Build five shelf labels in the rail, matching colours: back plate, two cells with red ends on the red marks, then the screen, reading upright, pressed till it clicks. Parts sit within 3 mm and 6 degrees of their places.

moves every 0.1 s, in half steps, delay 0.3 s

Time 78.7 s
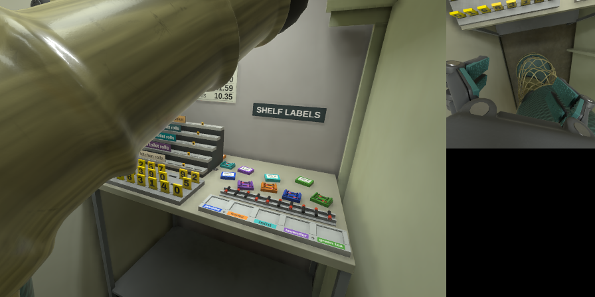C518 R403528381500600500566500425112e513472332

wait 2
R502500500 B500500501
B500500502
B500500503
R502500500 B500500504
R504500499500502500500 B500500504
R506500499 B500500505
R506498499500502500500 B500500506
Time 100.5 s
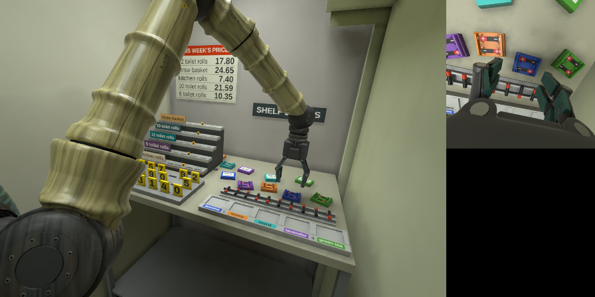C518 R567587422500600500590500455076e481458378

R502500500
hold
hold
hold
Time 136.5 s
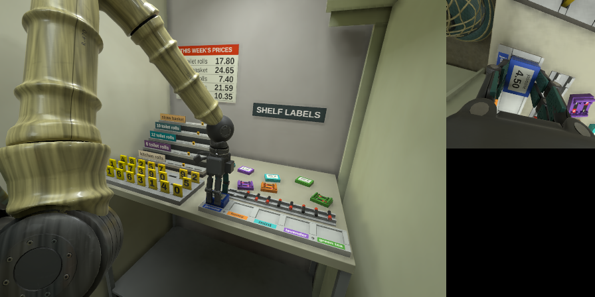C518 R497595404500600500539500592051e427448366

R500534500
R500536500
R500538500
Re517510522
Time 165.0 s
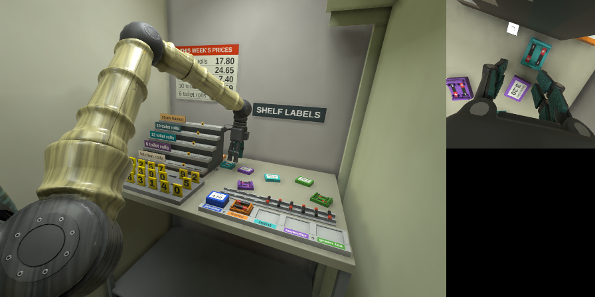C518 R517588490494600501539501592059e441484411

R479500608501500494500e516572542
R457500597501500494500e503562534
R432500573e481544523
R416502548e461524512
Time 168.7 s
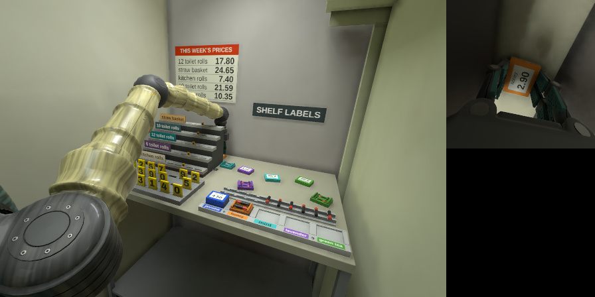C518 R497602528500600499541500591051e437513428

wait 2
R500484500
R500466500
R510440497
R523428491e515474490
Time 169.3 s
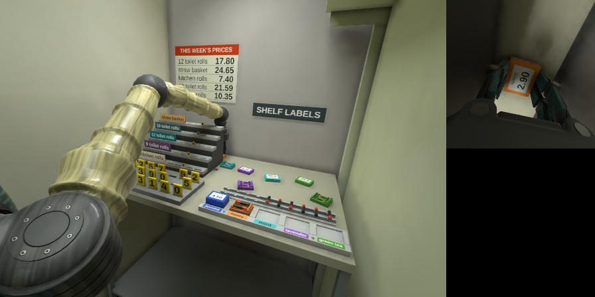C518 R497601528500600500541500591051e437512428

R556442482498502500500e533482493
R587470473498504500500e550488495
R593490458500514500500e543480492
R577498444500524500500e520476487
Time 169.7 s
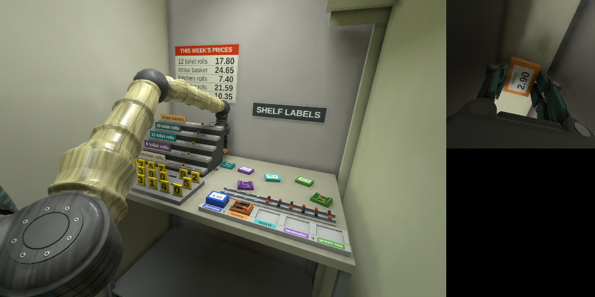C518 R500589527500600500541500591051e441507426

R540496440500532500500e490474485
R512494442500538498500
R500498445500540498500
R498500446498540498500
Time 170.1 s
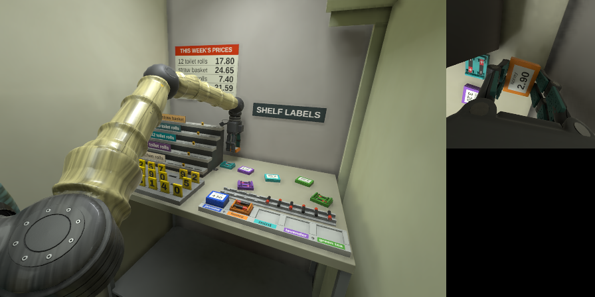C518 R518587517500600500552500585051e446502423

R500498443498538500500
R498498444500538500500e462484487
R498498444500538500500e460488490
R498498446498538500500
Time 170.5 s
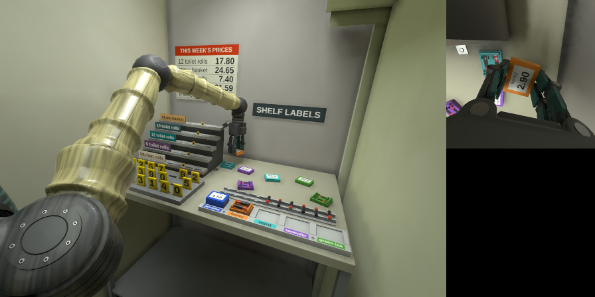C518 R519587505500600500575500566051e439497420

R498498446498538500500
R500500443500540500500
R498498444500540498500e464494491
R498498444498538498500e465498493
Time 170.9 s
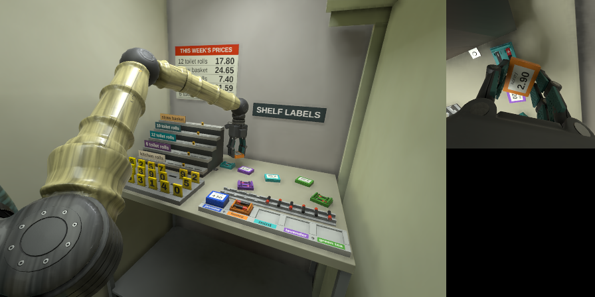C518 R519587492500600500592500539051e432493417

R498500446498538500500e469498492
R500500445498538500500e473496492
R500498445500538500500e473496492
R498498444500538500500e473498492
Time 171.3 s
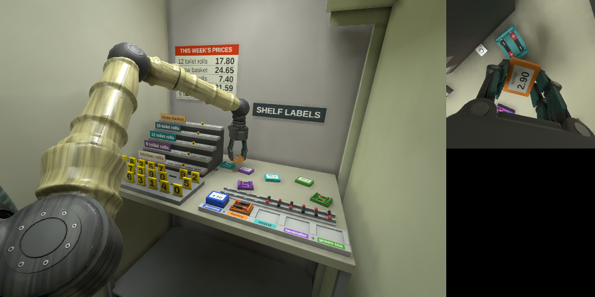C518 R519587480501600500599499510051e424492415

R498498444500538500500e475500494
R500498445498538500500
R500498445498538500500
R498500446498538500500
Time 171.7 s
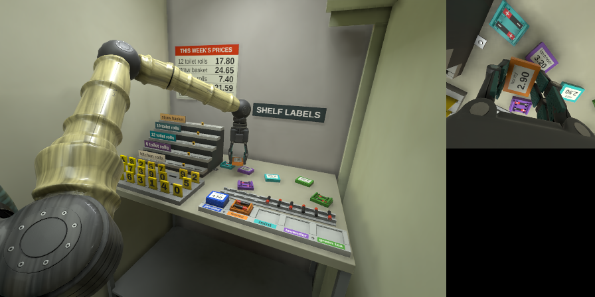C518 R518587469500600500599500485051e418491413

R498498446500540500500e475506496
R500498443500540500500e475508497
R500500443498538500500e477506497
R500500443498538500500e481504497
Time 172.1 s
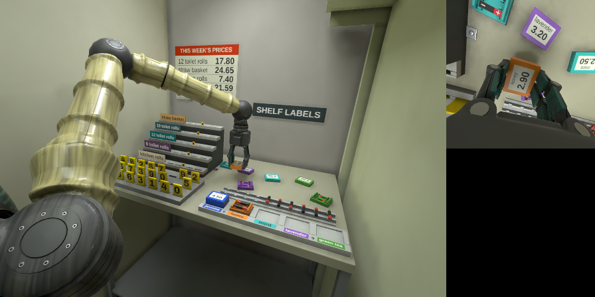C518 R519587458500600500590500457051e414491412

R498500446500538500500e481506497
R498500446500538500500e482506499
R500500445498538500500
R500498445498540500500
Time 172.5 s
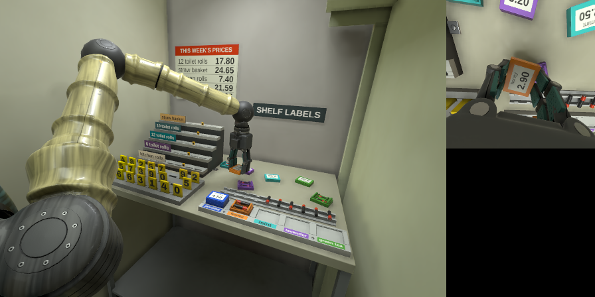C518 R519587444500600500572500430051e409492411

R500500445500538500500
R500500443500538500500e484510500
R498498444498538500500
R498500446498538500500
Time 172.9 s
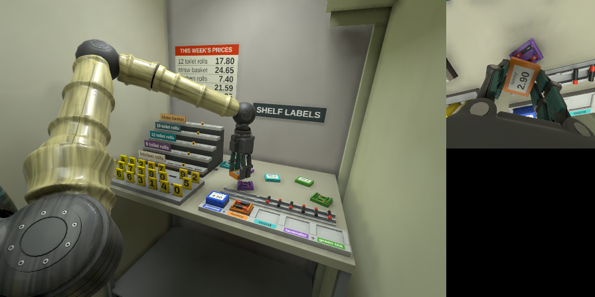C518 R519587434500600500552500414051e406492410

R500498445500538500500
R500498443500540500500e491512505
R500500445498540500500
R498502446498538500500
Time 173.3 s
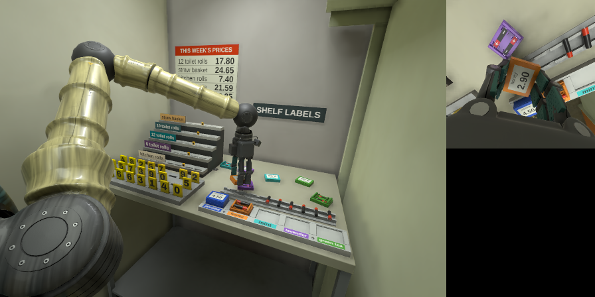C518 R518587420500600500522500402051e404493410

R500500445498538500500
R500498443500538500500e497510507
R498498446500536500500e497514508
R499502452498534500500
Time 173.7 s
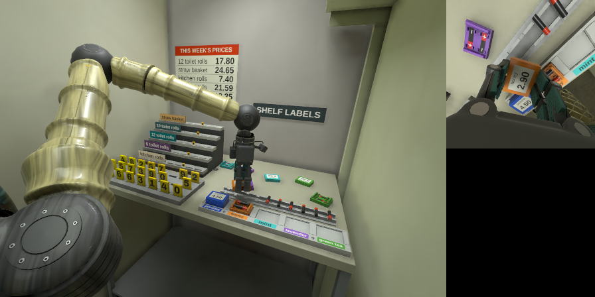C518 R518587410500600500496500400051e403495411

R500504458498530500500
R501510467500524500500
R501512480500514498500
R498514488498508498500
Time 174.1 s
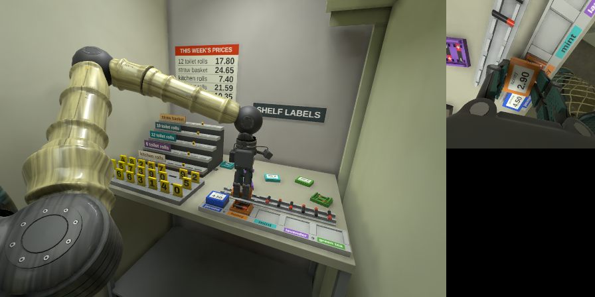C518 R518587399500600500470500405051e404497412

R497510494
hold
R500500500
hold
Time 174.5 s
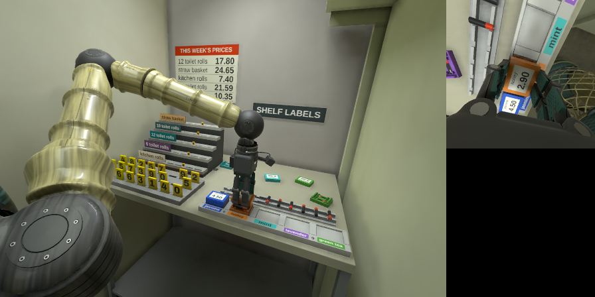C518 R518590395500600499460499408051e404498413

hold
R498510500
R498520502e505512507
R500524502e505514509
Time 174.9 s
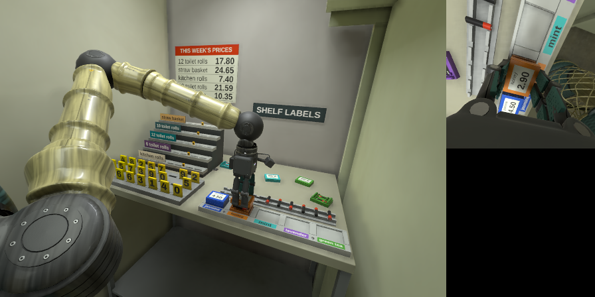C518 R518591395501600499460499408051e404498413

R500520500e505510507
R500512498502500500500e503506506
Re501504504
hold
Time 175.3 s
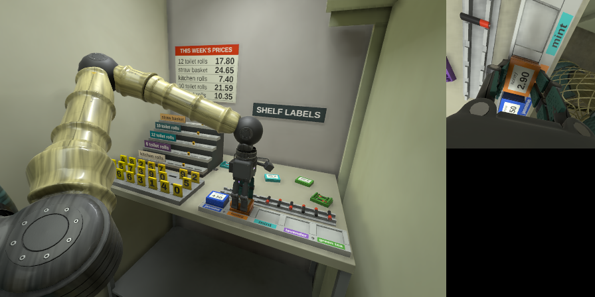C518 R518595395500600499460500408051e405500415

hold
R500508500
R500516500
R500522500
R500528500
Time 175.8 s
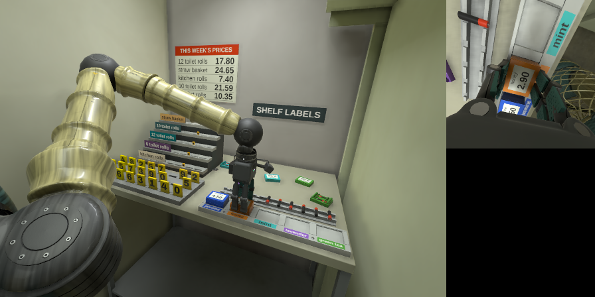C518 R518595395500600500460500408051e405501415

R500534500
R500536500
R500538500
hold
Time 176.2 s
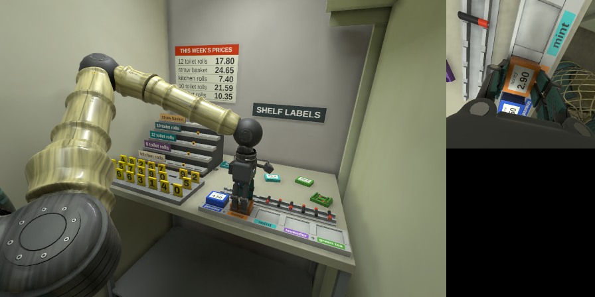C518 R518595395500600500460500408051e406500415

hold
hold
R500516500
R500504500498500502510
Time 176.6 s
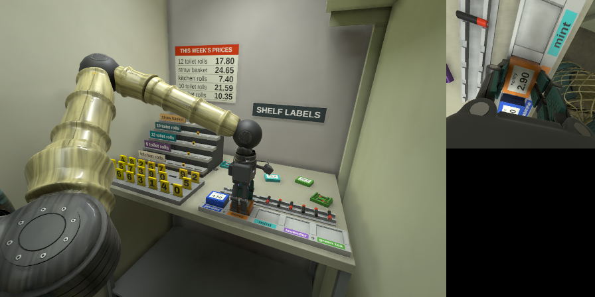C518 R518596395501600500460501408051e406501415

R500502500498500500509e500506502
Re499508504
hold
R500502498
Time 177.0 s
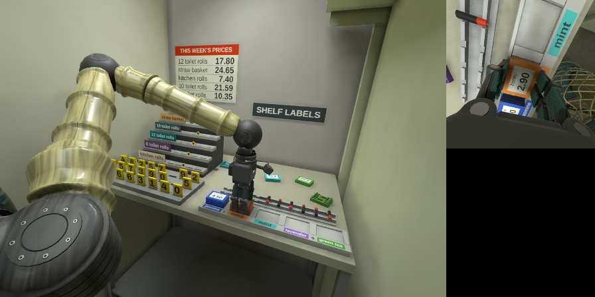C518 R518596395500600500460500408051e405501415

hold
R500498500
R500484500
R498470500
